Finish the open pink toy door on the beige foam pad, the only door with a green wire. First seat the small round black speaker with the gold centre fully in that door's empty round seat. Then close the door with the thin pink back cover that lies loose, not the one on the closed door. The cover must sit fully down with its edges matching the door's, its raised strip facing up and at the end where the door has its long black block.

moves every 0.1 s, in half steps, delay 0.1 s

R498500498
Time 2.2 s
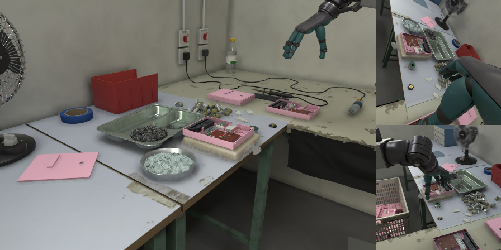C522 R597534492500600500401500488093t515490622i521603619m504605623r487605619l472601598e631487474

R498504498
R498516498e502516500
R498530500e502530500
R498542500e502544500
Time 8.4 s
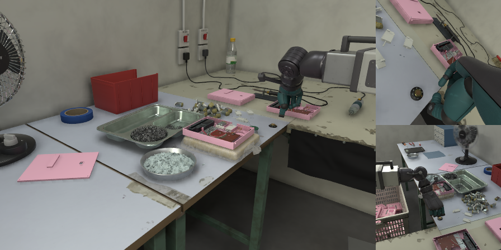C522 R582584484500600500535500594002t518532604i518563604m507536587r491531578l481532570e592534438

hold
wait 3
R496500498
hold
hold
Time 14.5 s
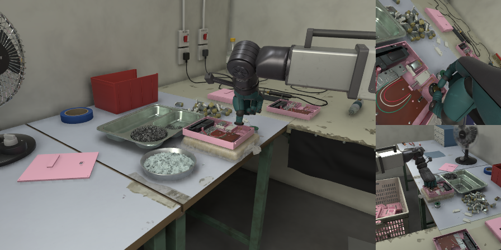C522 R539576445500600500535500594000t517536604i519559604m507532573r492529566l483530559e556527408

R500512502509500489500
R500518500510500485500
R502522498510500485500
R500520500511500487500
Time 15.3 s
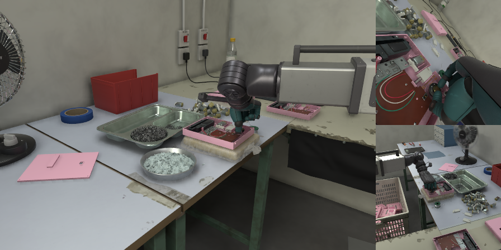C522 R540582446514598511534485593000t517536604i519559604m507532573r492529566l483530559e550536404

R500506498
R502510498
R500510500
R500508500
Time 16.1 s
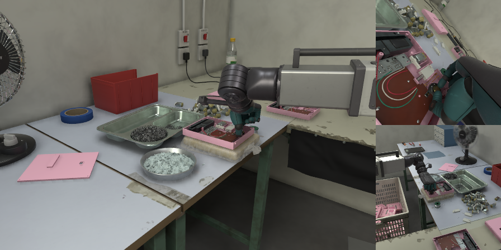C522 R540584446514598511534485593000t517536604i519559604m507532573r492529566l483530559e550538404

R498502500493500509500
R500506500490500515500
R502506502488500515500
R502506504488500515500
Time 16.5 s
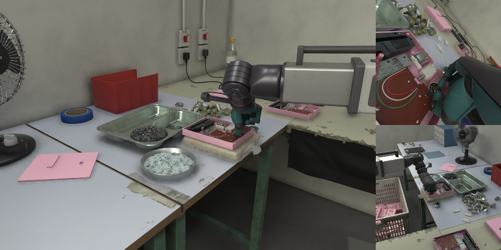C522 R540585446504600502535496594000t517536604i519559604m507532573r492529566l483530559e554536406

hold
hold
R500502500498500500500t500502499l500500502
hold
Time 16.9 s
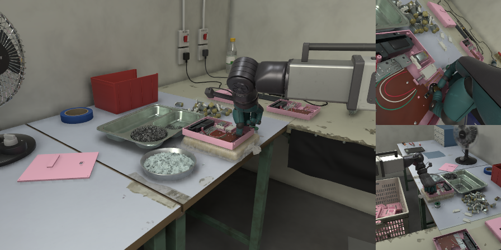C522 R540585446501600500535500594000t517536604i519559604m507532573r492529566l483530559e556535408

hold
R498500500i501497498r500500499l500500501
R498498500t500501500i500499500l501500500
R500496500t500499500i500501500r500500501
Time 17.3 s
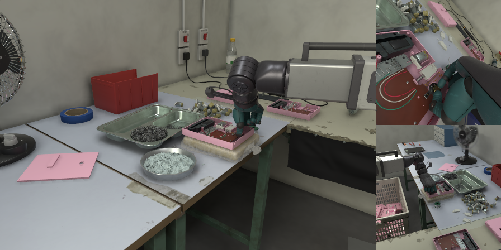C522 R540585446501600499535500594000t517536604i519559604m507532573r492529566l482530560e556535408

R500492500r499500500
R498476500t500498500r499500500
R496456498t500496501i499504501m500501506r500500503l500501505
R492436497502496504500t500496501i499504501m500502509r500501507
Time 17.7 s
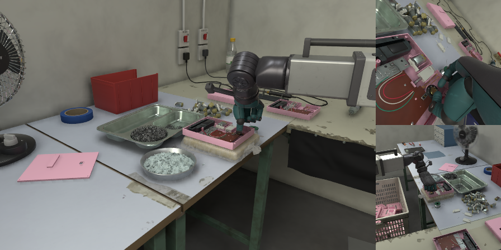C522 R540578445501600500534500594000t517533604i519562604m507533576r492529568l482530562e556530408

R485426495505492508500t500497500m500503509r500501505
R471444491507486513500m500501503r499501503l501500505
R458470486510478521500m499501503r499501503l501500505
R452486483513474525500m499501503
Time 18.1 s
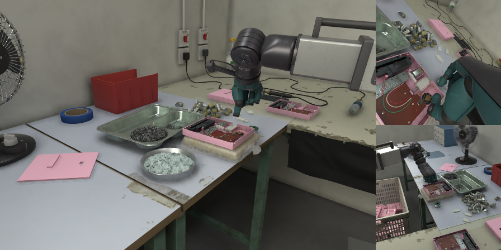C522 R533567443488599505522498597003t517531604i518564605m506535583r492530574l482530567e558521404

R452492483515472525500r500501503
R454496483514472523500m500501503r500501503l500501502
R452498481514472523500m500501502
R452500481514474523500
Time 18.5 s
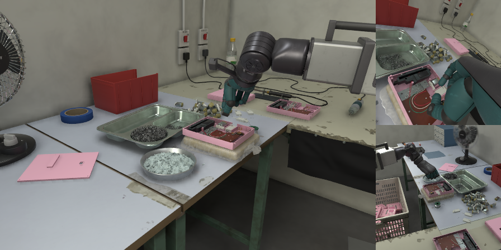C522 R523566440473596511505490599004t517531604i518564605m506536586r492531577l482531569e562524398

R450502479516472522500m500501501l500501501
R445502478516470520500
R441502476516468516500
R435502473515466510500
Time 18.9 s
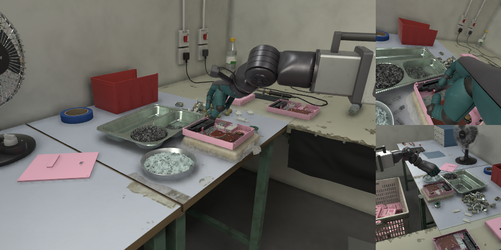C522 R509566435456589514483476596004t517531604i518564605m506536587r492531578l482532570e563529394

R431504471513466505500
R426502469512464501500
R424502468514464499500
R424502466514464499500
